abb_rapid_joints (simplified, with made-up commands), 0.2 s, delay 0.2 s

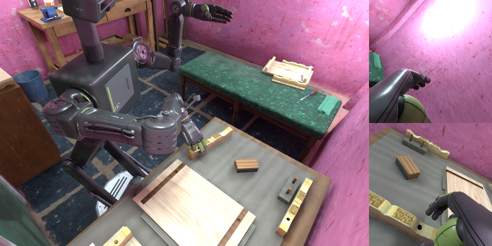R joints 96 3 -111 112 -119 96 -30, 405 24 77, 8 12 -99, 82 -58 0, 49, tips 15 14 125, 24 78 125, 6 78 125, -10 40 66, -22 39 60. L joints 21 54 57 122 74 -88 89, 371 460 474, 77 -63 -9, -63 -77 3, 96, tips 15 12 123, 21 -106 124, 4 -106 125, -13 -107 122, -28 -104 102. Torso joints 441. Base. Camera 545 -572 797, -23 69 -69, 95 32 1
T_ROB_R: MoveAbsJ [95.8,3.4,-110.7,111.8,-119.5,95.7,-30.4], v10, fine, tool0;
T_ROB_R: g_MoveTo 48.5;
T_ROB_R: Set_thumb [15.1,14.2,124.6];
T_ROB_R: Set_index [23.9,77.9,125.5];
T_ROB_R: Set_middle [6.1,77.6,125.0];
T_ROB_R: Set_ring [-9.9,40.2,66.3];
T_ROB_R: Set_little [-21.5,39.2,60.0];
T_ROB_L: MoveAbsJ [20.7,53.8,57.1,122.5,73.6,-88.4,89.0], v10, fine, tool0;
T_ROB_L: g_MoveTo 96.0;
T_ROB_L: Set_thumb [15.0,12.0,123.1];
T_ROB_L: Set_index [21.1,-105.6,124.2];
T_ROB_L: Set_middle [4.0,-106.2,125.3];
T_ROB_L: Set_ring [-12.6,-106.9,121.5];
T_ROB_L: Set_little [-28.2,-104.4,102.2];
Set_torso [441.1];
Set_base [0.0,0.0,0.0];

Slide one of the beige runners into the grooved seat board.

T_ROB_R: MoveAbsJ [92.0,2.5,-114.8,109.8,-123.9,93.4,-28.6], v100, fine, tool0;
T_ROB_R: g_MoveTo 35.1;
T_ROB_R: Set_thumb [15.1,21.1,124.7];
T_ROB_R: Set_index [23.9,69.8,125.5];
T_ROB_R: Set_middle [6.0,70.4,125.0];
T_ROB_R: Set_ring [-9.9,40.2,66.4];
T_ROB_R: Set_little [-21.4,39.2,60.1];
